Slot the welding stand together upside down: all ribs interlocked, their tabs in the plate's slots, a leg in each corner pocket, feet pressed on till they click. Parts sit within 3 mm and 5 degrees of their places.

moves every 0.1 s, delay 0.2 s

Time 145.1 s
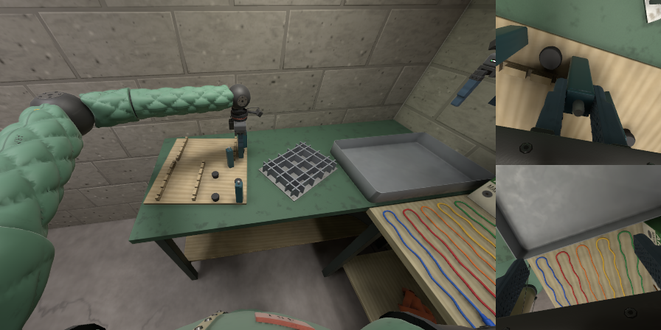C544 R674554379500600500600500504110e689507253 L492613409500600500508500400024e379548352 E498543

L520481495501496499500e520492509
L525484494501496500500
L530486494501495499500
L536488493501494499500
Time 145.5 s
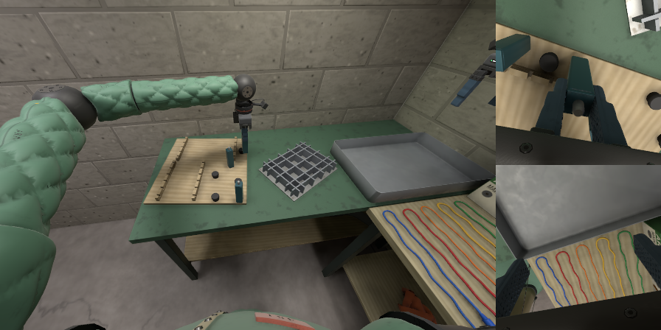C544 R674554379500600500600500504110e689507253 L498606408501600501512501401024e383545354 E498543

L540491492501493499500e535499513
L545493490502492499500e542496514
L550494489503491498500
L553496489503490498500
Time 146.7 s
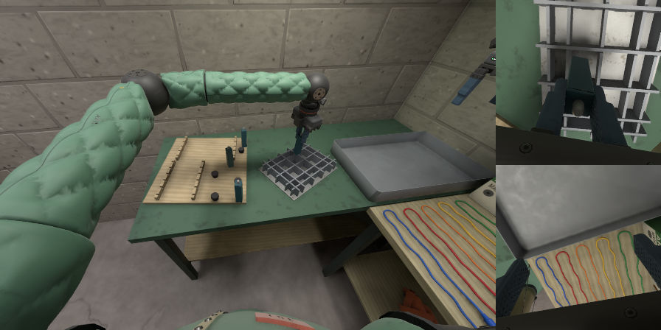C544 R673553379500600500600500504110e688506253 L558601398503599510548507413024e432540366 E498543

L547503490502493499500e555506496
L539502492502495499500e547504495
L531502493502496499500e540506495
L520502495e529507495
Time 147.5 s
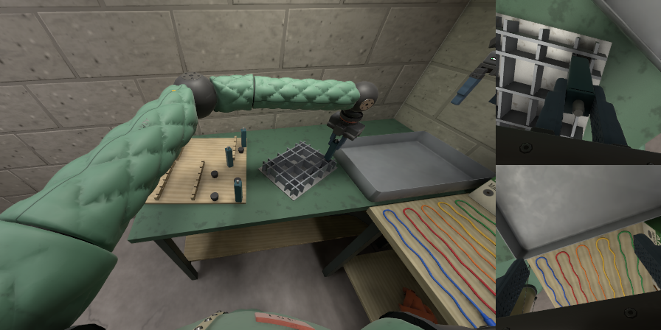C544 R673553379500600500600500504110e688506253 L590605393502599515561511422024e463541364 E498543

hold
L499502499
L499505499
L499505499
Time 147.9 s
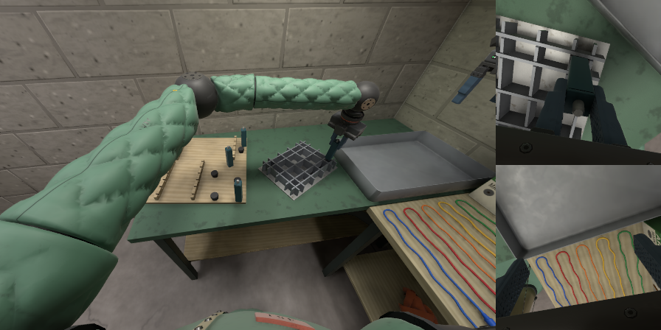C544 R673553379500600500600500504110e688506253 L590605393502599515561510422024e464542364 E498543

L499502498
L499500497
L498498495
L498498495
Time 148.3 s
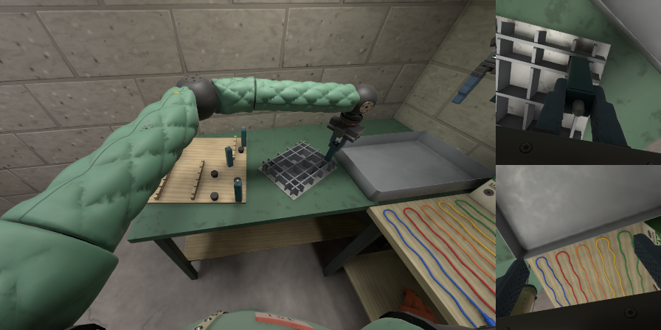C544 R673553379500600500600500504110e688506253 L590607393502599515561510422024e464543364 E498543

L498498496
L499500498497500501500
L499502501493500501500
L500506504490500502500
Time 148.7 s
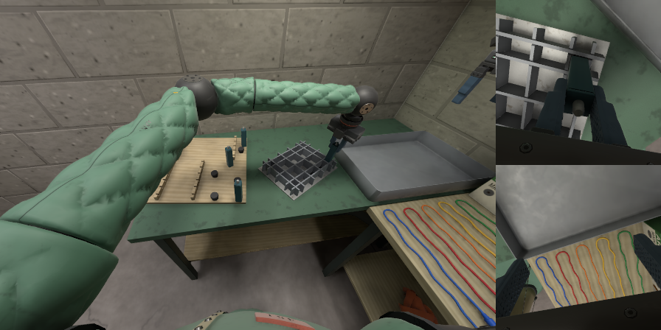C544 R673553379500600500600500504110e688506253 L590607392502599516561511422024e463543364 E498543

L500509507490500502500
L500511505493500501500
L499512503496500500500
L499512500
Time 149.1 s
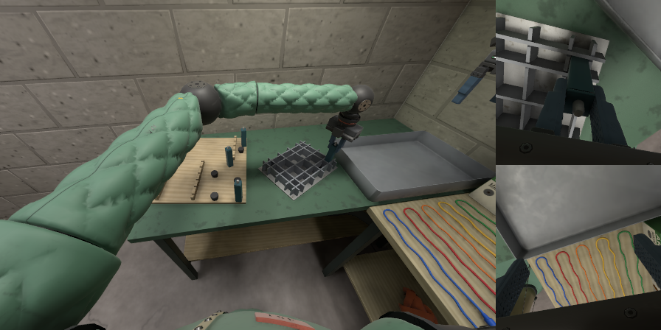C544 R673553379500600500600500504110e688506253 L590610393500600504561503421024e466548364 E498543

L499510500
L499506500e511506498
L499504499e510504498
hold
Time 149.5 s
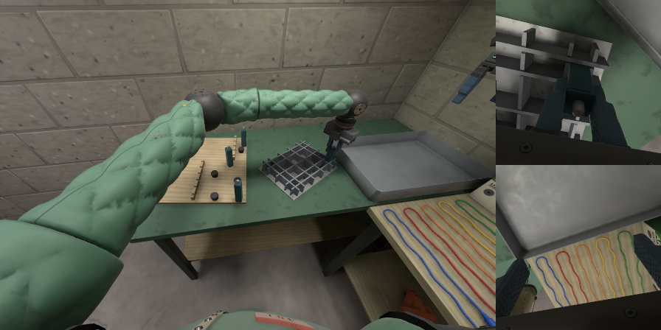C544 R673553379500600500600500504110e688506253 L590616395500600500561500421024e467552364 E498543

hold
hold
L499500499500500500526
hold
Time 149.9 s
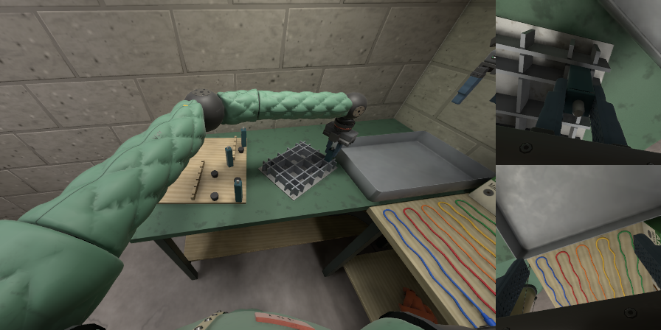C544 R673553379500600500600500504110e688506253 L591617395500600500561501421024e467552364 E498543

hold
hold
hold
hold
L499496499
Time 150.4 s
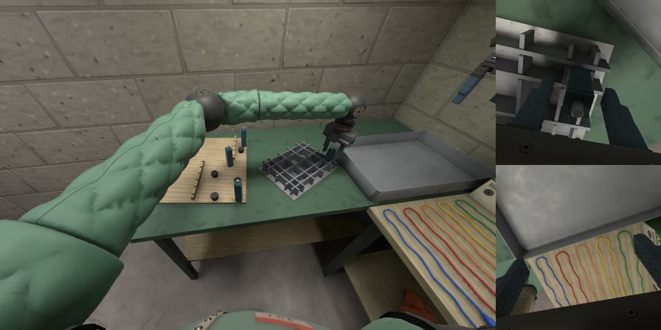C544 R673553379500600500600500504110e688506253 L590618395499600500561501421050e467552364 E498543

L499489499
L499480499
L499472499
L498470499
L494473501e505489499
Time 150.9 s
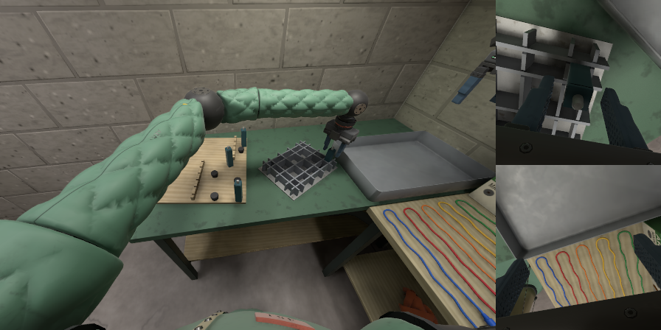C544 R673553379500600500600500504110e688506253 L590614395499600500561501421050e467550364 E498543

L488478503500501500500
L482482506500502500500
L476485508500503500500
L470487511500503500500
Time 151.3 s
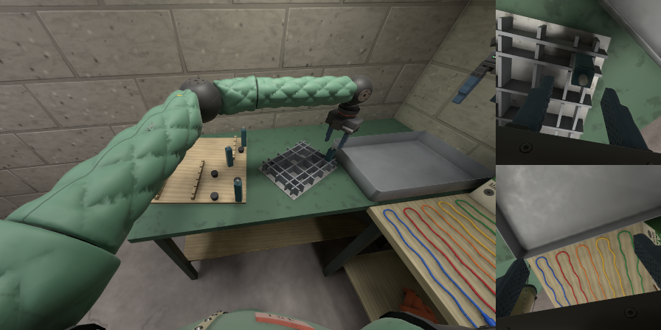C544 R673553379500600500600500504110e688506253 L588603396499600501561501420050e465544364 E498543

L463488514500504500500e474498503
L457491515500505500500e469499503
L452493517500506500500e466501503
L449496519499507500500e464505502
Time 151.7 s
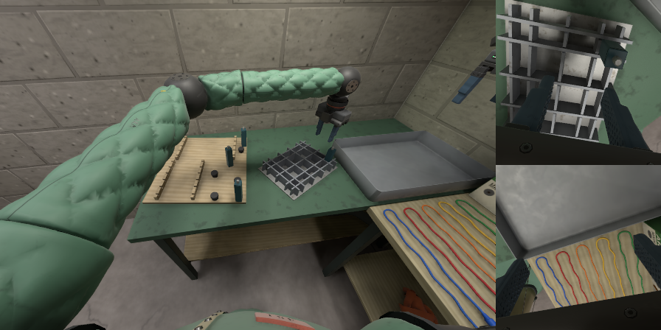C544 R673552379500600500600500504110e688506253 L575598401500600501556501417050e450541366 E498543

L447497520499508500500e464503501
L447500520500508500500
L448499519500508500500
L447501520500508500500
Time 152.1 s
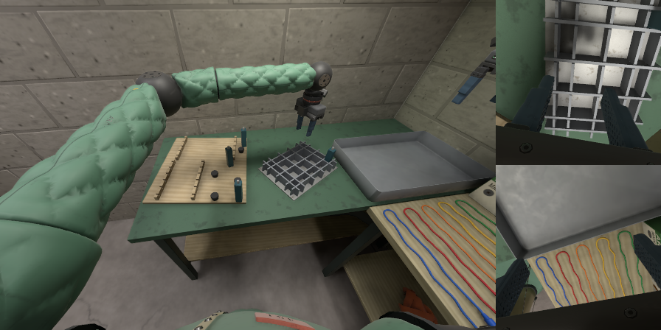C544 R673553379500600500600500504110e688506253 L556597408500600500548500412050e436541366 E498543

L447501520500508500500e468506497
L446501520500507500500e469503496
L447501519500507500500e470504495
L446502520500507500500e470506494
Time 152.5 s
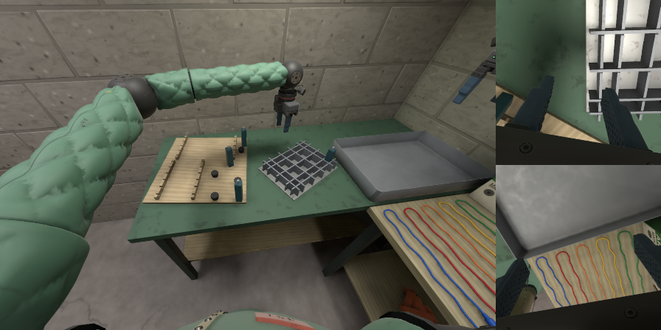C544 R673553379500600500600500504110e689506253 L533598417500600500537500407050e415543364 E498543

L447501520500507500500e473504494
L452503518500506501500
L456502516500505501500
L464502513500503500500
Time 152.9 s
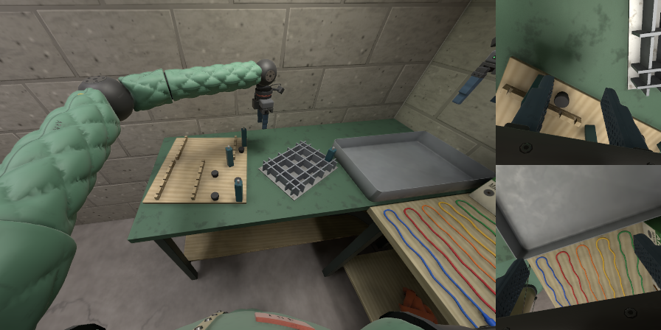C544 R674552379500600500600500504110e689506253 L511599426500600500527500404050e400543360 E498543

L470502511500502500500
L479503507
L487503503
L494501501
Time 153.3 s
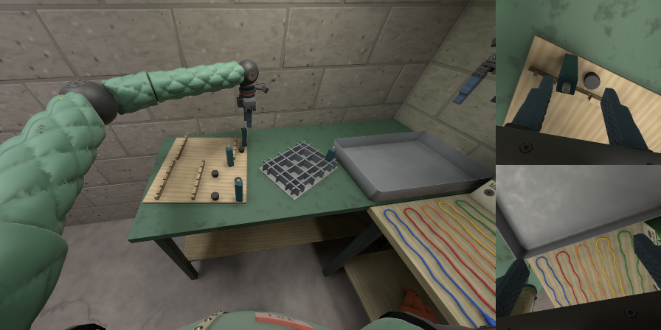C544 R674552379500600500600500504110e689506253 L497601431500600500523500403050e393545358 E498543

hold
L499498499
hold
L499500499
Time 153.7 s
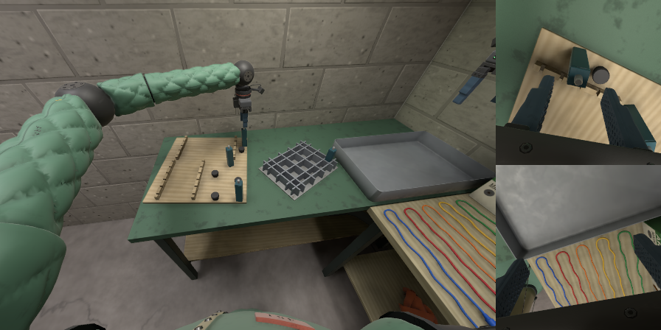C544 R674553379500600500600500504110e689506253 L495602432500600500523500403050e392546357 E498543

L499507499
L499515499500501500500e508507503
L499523499
L499525499501502500500
L499523499
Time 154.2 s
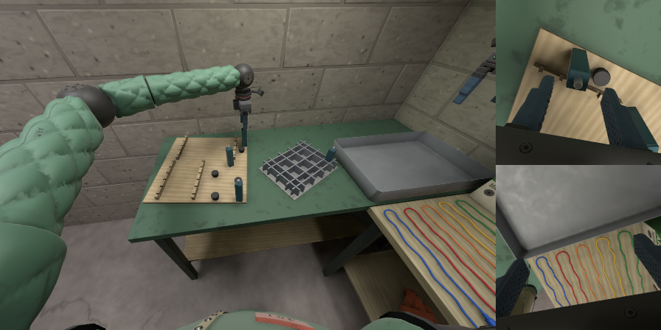C544 R674553379500600500600500504110e689506253 L495605432500600499522499403050e392547358 E498543

L499516499
L499508499
hold
hold
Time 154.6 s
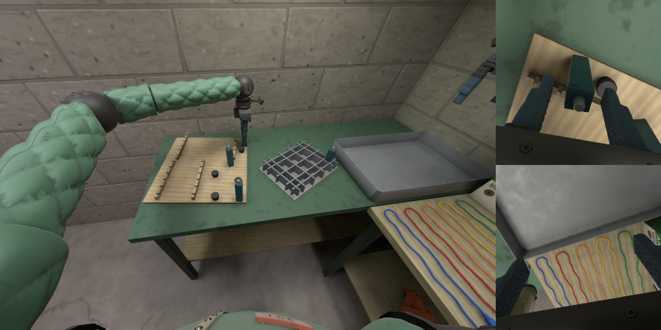C544 R674553379500600500600500504110e689506253 L495615432499600500521500402050e392551358 E498543

hold
L499498499500500499460
L499499499500500499460
L499499499500500500460
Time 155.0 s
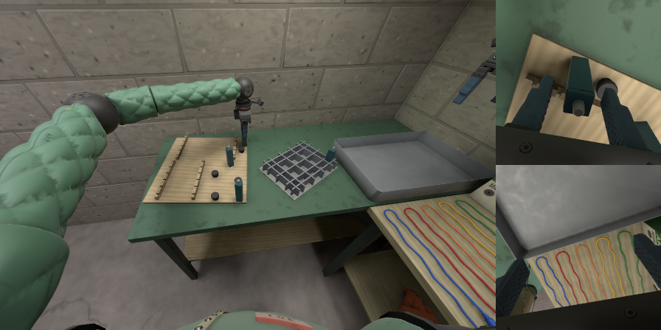C544 R674553379500600500600500504110e689506253 L495615432500600500521500402046e392552358 E498543

L500499499500500500475
hold
hold
L500491498
L501483498
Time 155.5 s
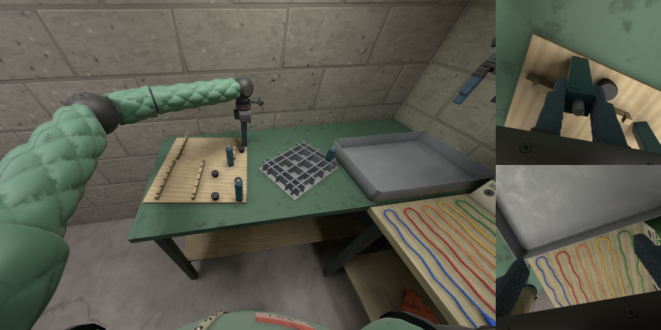C544 R674553379500600500600500504110e689506253 L495615432500600500521500402024e392552358 E498543

L505478498500499500500
L510479497501498500500e515490505
L517481496501497499500
L522483495501497499500
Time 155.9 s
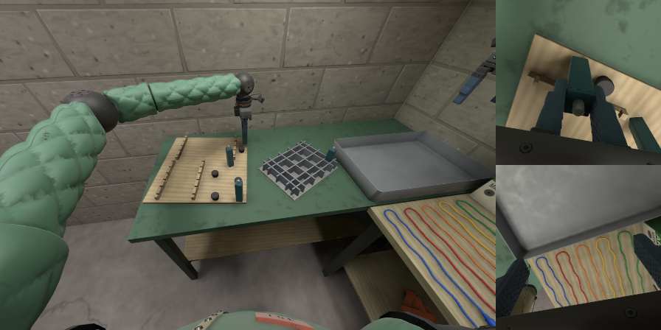C544 R674553379500600500600500504110e689506253 L496611432500600500521500402024e393550358 E498543

L526488494501496499500
L531489494502494499500
L536491492502493499500
L540492491503493499500e535497509
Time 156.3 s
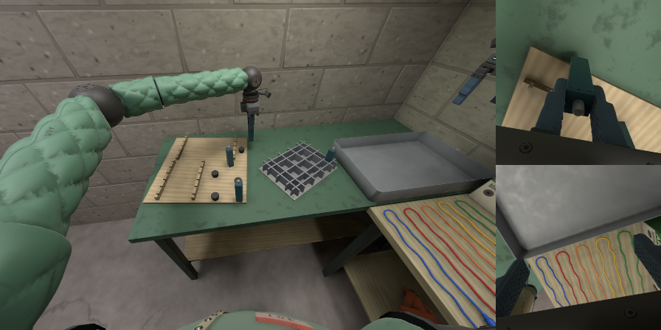C544 R674553379500600500600500504110e689507253 L505605430501600501526501403024e398547360 E498543

L545493491503492498500e539497509
L550494490503490498500e544499509
L552497490503489499500
L553498490504489499500
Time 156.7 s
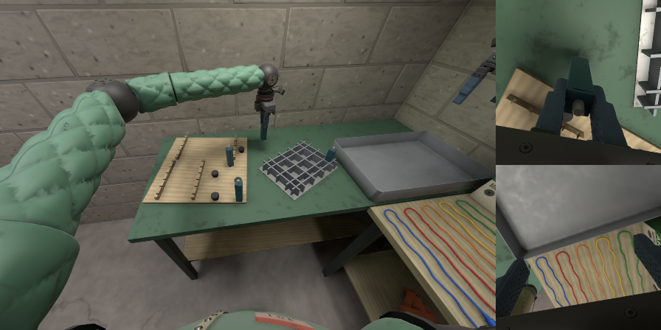C544 R674552379500600500600500504110e689506253 L522602428502600505536504407024e410544363 E498543

L554500489504489498500
L553500489504490498500e552501504
L551500490503491499500
L545499491503492499500
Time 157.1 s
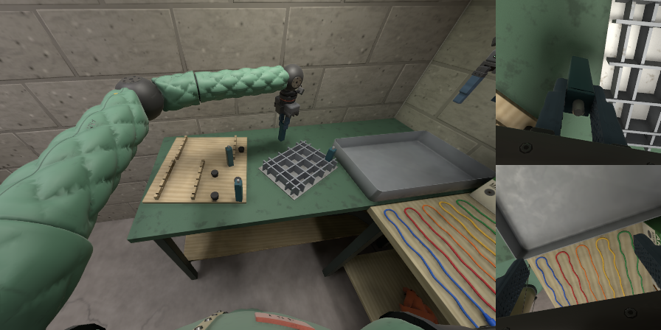C544 R673552379500600500600500504110e688506253 L547602424503599511552508415024e431544366 E498543

L537500492502494499500
L529501493502496500500
L519501495
L511502496
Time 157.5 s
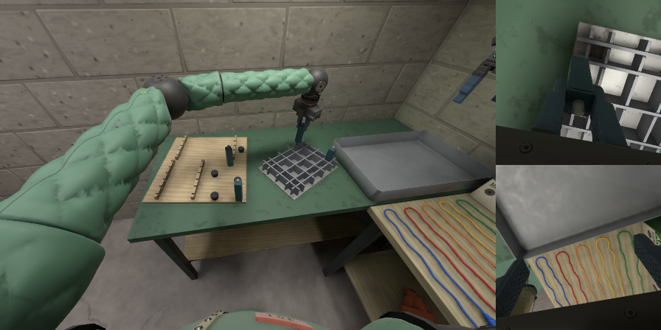C544 R673552379500600500600500504110e688506253 L563603421502599514560510421024e443544366 E498543

L504500498
hold
L499497499
hold
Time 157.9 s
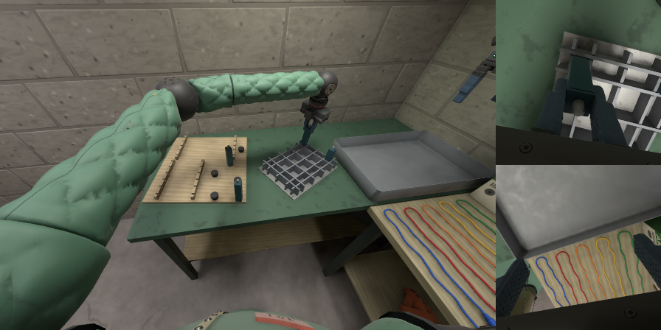C544 R673552379500600500600500504110e688506253 L569604420501599515561511422024e449545366 E498543

L499499499
L499502499
L499504499e508506499
L499504499e508505499
L499502499e509503499
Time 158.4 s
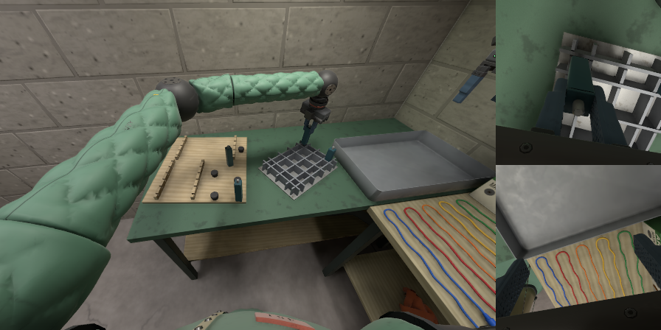C544 R673552379500600500600500504110e688506253 L569605420501599515561511422024e449546366 E498543

L499500497
L498498496
L498498495
L498499495
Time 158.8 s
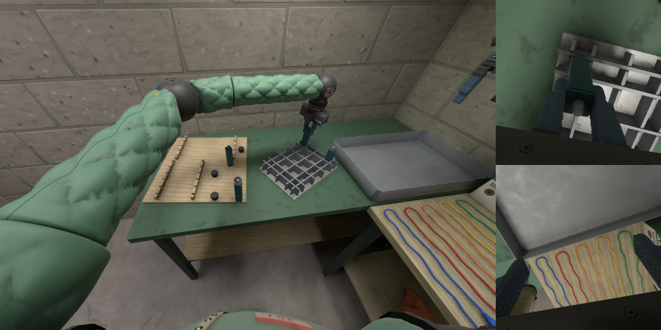C544 R673552379500600500600500504110e688506253 L569606420501599515561511422024e449545366 E498543

L499500498498500500500
L499501501494500501500
L500505505490500501500
L500509507490500502500
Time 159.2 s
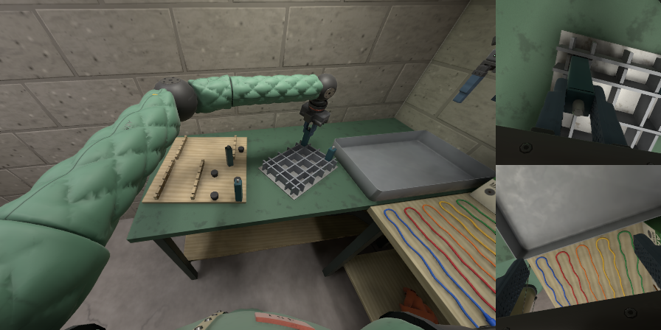C544 R673552379500600500600500504110e688506253 L569607419502599515561511422024e449545366 E498543

L500512506492500501500
L500512502496500501500
L499512500
L499509499
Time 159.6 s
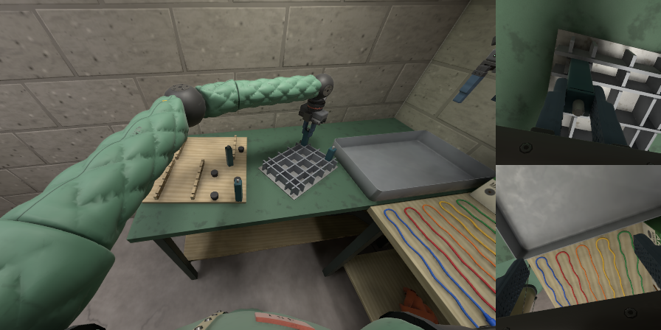C544 R673552379500600500600500504110e688506253 L569612422500600501561501421024e455551366 E498543

L499507499
L499504499
hold
L499499499
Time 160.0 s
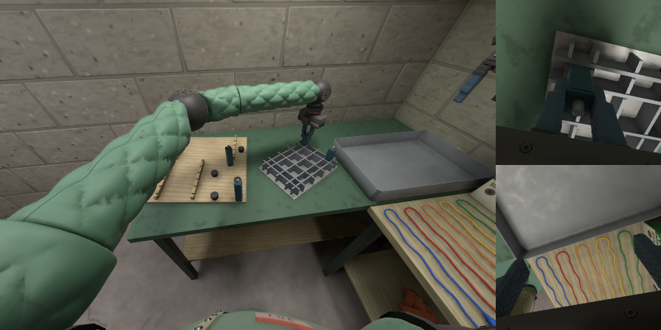C544 R673552379500600500600500504110e688506253 L569616422500600501561501421024e455553366 E498543

hold
hold
L499500499500500500526
hold
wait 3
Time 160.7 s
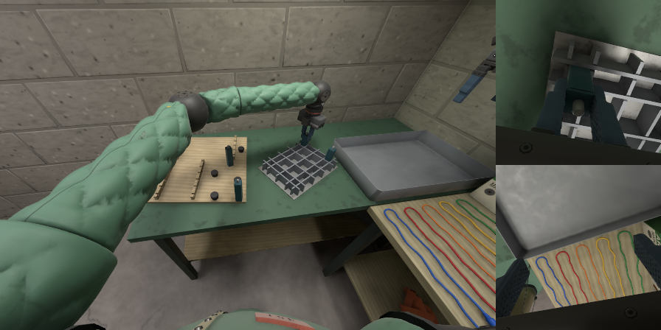C544 R673552379500600500600500504110e688506253 L570616422500600500561501421039e455554366 E498543

hold
L499492499
L499483499e508494498
L499475499e508489500
